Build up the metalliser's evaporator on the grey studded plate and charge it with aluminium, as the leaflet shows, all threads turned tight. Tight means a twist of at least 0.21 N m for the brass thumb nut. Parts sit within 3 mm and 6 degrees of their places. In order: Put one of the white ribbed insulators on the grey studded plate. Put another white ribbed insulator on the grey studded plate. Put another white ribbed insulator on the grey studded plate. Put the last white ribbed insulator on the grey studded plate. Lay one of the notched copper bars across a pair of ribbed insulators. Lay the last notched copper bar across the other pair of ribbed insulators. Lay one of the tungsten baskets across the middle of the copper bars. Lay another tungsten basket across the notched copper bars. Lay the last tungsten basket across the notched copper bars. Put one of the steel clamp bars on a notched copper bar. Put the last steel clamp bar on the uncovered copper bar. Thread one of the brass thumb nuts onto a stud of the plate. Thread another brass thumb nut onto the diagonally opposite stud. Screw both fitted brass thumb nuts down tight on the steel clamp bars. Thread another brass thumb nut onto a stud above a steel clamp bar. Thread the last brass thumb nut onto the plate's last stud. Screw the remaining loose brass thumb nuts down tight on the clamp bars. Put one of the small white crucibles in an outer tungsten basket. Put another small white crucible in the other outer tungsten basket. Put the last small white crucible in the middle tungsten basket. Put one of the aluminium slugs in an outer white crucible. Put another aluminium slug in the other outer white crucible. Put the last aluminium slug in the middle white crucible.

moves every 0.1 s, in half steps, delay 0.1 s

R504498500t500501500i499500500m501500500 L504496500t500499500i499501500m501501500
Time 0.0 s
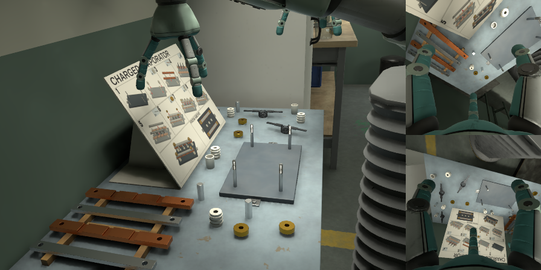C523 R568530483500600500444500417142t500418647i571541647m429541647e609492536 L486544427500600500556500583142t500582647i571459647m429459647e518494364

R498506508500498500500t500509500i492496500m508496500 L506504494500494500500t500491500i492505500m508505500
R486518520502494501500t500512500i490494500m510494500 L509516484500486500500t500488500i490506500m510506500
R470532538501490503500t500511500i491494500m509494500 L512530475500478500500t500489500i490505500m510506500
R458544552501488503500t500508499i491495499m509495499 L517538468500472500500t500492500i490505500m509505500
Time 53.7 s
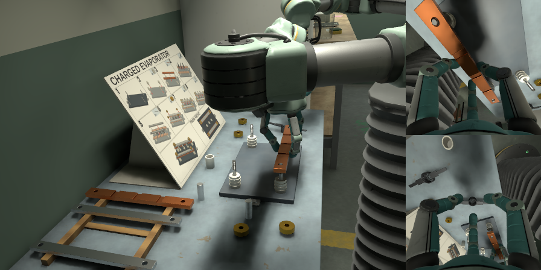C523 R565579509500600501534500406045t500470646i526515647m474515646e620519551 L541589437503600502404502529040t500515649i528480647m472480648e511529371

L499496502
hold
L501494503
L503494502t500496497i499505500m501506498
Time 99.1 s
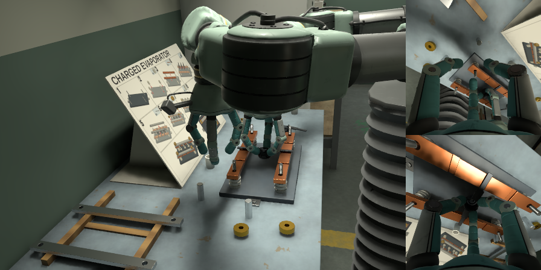C523 R531593442501600501464501407025t500476646i515508644m483509644e575533496 L501580416500600500418500558045t500530647i527485646m474485646e518521348

R504504500
R503502502
R504502505
R503502506
Ri493486494
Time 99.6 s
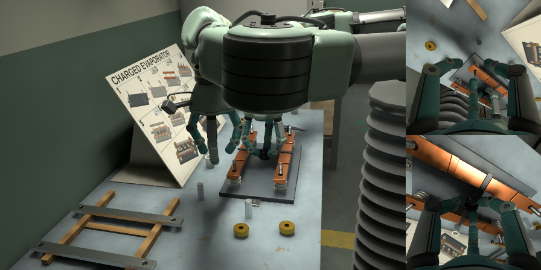C523 R531594443501600501464501407025t500476646i515508645m483510644e575534496 L501580416500600500418500558045t500530647i527485646m474485646e518521348

R501502503
R498502499
R499502495
R500502493t499524487i492486493m514481489
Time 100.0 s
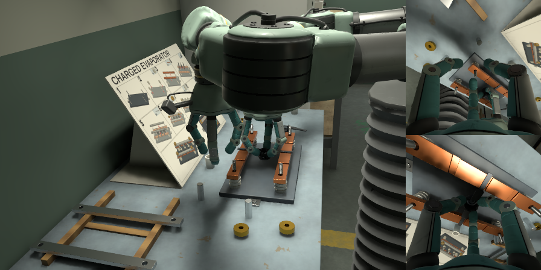C523 R531594443501600501464501407025t500476646i515508645m483509644e575534496 L501580416500600500418500558045t500530647i527485646m474485646e517521348

R504502493
Rt499526486i491487493m514480488
R509498501
R509496505
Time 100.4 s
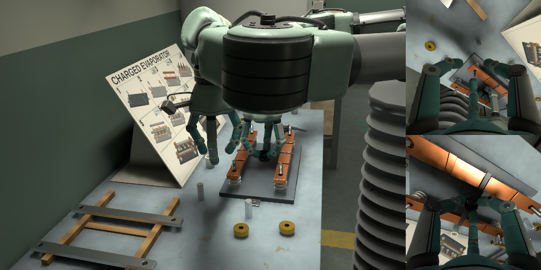C523 R530595442501600501464501407025t500475646i516507644m483509644e575534495 L501580416500600500418500558045t500530647i527485646m474485646e518521348

R508498507t499527485i490486492m515479487
R503498506
R502500504
hold
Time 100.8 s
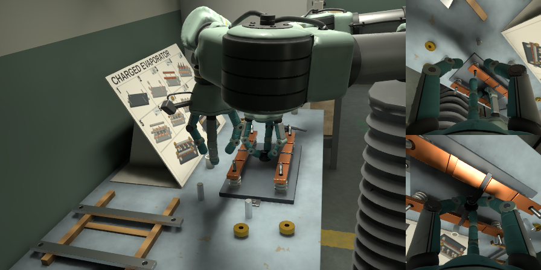C523 R531595442501600501465501406024t500476645i515508644m483509644e575534496 L501580416500600500418500558045t500530647i527485646m474485646e518521348

hold
hold
Ri490485492m516478486
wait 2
Rt500515493i494493496m510491494
R501498503t500501500i499500500m501500500
R501494503t500499500i501501500m499500500
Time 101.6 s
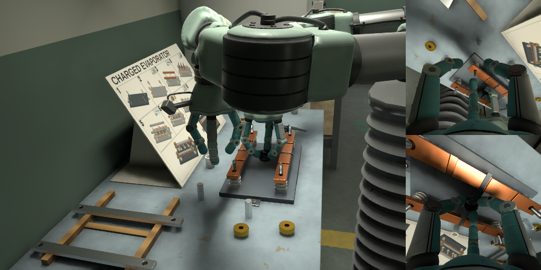C523 R531595442501600501464501407025t500476645i516508645m483510644e575534496 L501580416500600500418500558045t500530647i527485646m474485646e517521348

R502490501t500497500i502500500m497500500
R503478502t500496500i503500500m496500500
R503462502i503500500m497500500 L505496503502502501500
R509442508t500499500i503501500m497500500 L516496521502512501500
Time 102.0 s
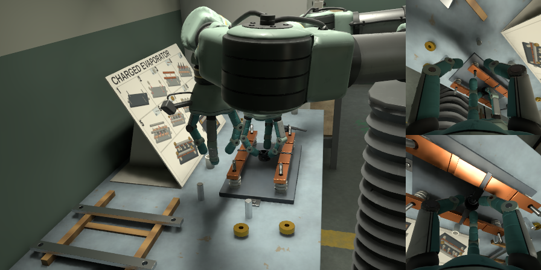C523 R531593443501600501464501407032t500472646i518509645m480511645e575534496 L501580416500600500418500558045t500530647i527485646m474485646e517521348

R515432518i506504500m496502500 L531496542499526502500
R529436545499502502500t500500501i506504501m496503501e515466549 L542498562499536502500
R543450572500504500500t500499501i505504502m496503502e528478575 L548498572499542502500
R555472595i503503501e539496595 L550498576500544500500
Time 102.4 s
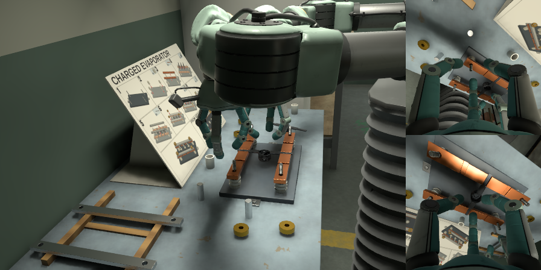C523 R533582447500600501464501407039t500471646i524513645m476513645e576527500 L506580423500600500428500570045t500530647i527485646m474485646e516521353

R562486604500504500500t500499500m498501501e548500600 L553496575500544500500
R564496608500504500500t500499500i501501500m499501500 L552496573500544500500
R566500609500504500500 L552500573500544500500
R566498609500504500500 L552498573500544500500
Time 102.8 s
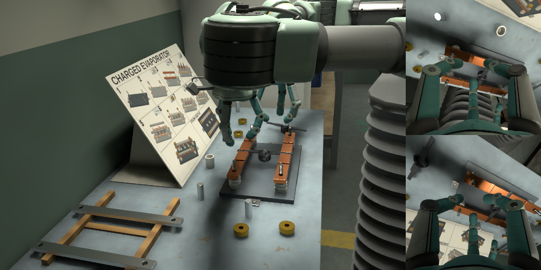C523 R544580466500600501461500408044t500470646i526515646m474515647e585526519 L515580437500600500450500587045t500530647i527485646m474485646e513519365

R563496609500504500500 L551496574500544500500
R565498610 L550496573500544500500
R565498610499504497500 L549496575500544500500
R566498609 L550498573500544500500
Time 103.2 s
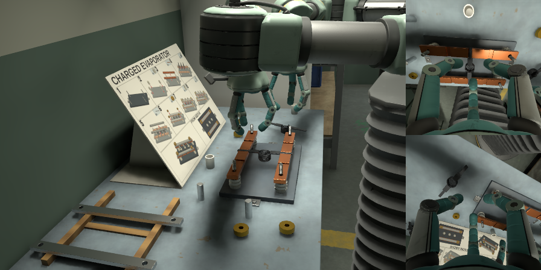C523 R555580485499600500459500409044t500470647i526515646m474515646e599526536 L523580450500600500475500597045t500530647i527485646m474485646e511518379

R564498608500504500500 L551498574500544500500
R564498608500504500500 L552498573500544500500
R564498608500504500500 L551498574502544501500
R564498608501504498500 L550498573502544501500
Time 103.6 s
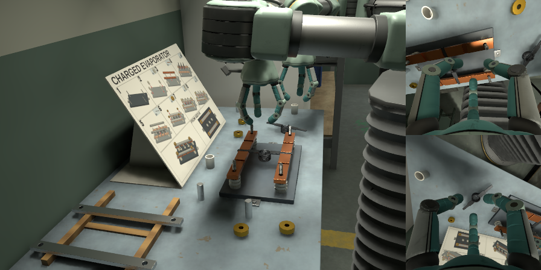C523 R566580505499600500457500410044t500470647i526515646m474515646e616526550 L532580463500600499502501600045t500530647i527485646m474485646e512517394

R563498607500504500500 L550498573500544500500
R560498603500504500500 L551496572500544500500
R557498596500504500500 L551496572500544500500
R549496582 L549496571503544499500
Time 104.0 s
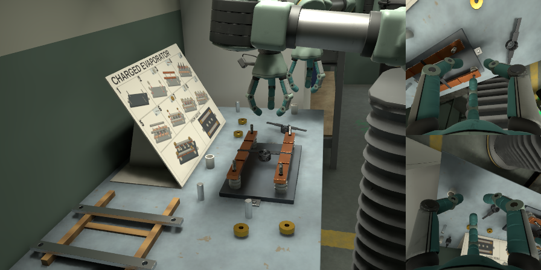C523 R577580524499600499455499411044t500470647i526515646m474515646e636525558 L541580477499600499529501596045t500530647i527485646m474485646e516515409

R541496568 L549498571501544498500
R531496551503502499500 L547502570500544500500
R521498536 L547508570500544500500
R512498519 L542524562502536501500
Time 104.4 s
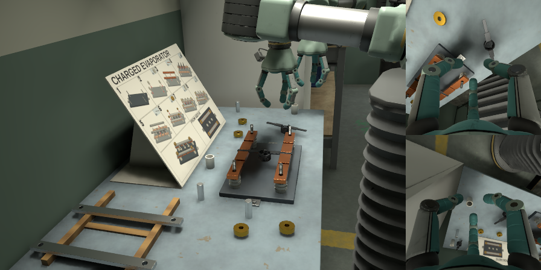C523 R584580537499600500454500411044t500470647i526515646m474515646e650524562 L550580492499600499557501582045t500530647i527485646m474485646e524514427

L535542551503526499500
R501496498500500500500 L521556531502514501500
R500496496 L511556513
L503544502
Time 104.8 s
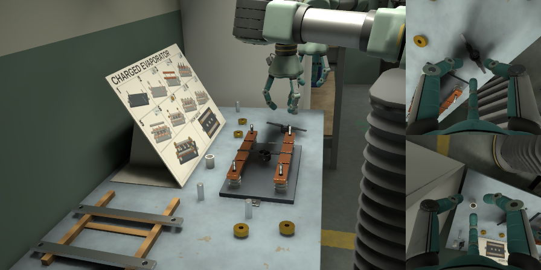C523 R585580538500600500454500411044t500470647i526515646m474515646e651524562 L555588499499600500566501575045t500530647i527485646m474485646e528518434

L501530498
L502514497
hold
hold
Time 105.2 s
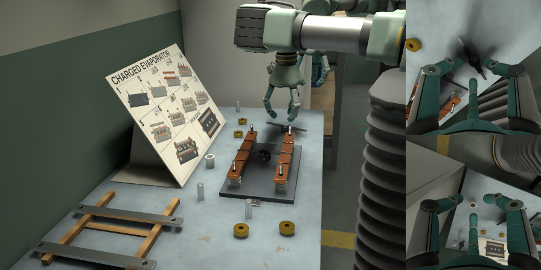C523 R585580538500600500454500411044t500470647i526515646m474515646e651524562 L555593499499600500566501575045t500530647i527485646m474485646e528522435

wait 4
R499498495 L499498495
hold
hold
R499496495
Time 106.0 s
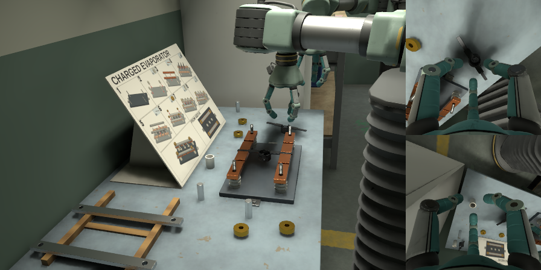C523 R585580538500600500453500411044t500470647i526515646m474515646e651524562 L555594499499600500566501575045t500530647i527485646m474485646e528522435

R500496496
hold
hold
L502514497501500498500
L502536497499498497500
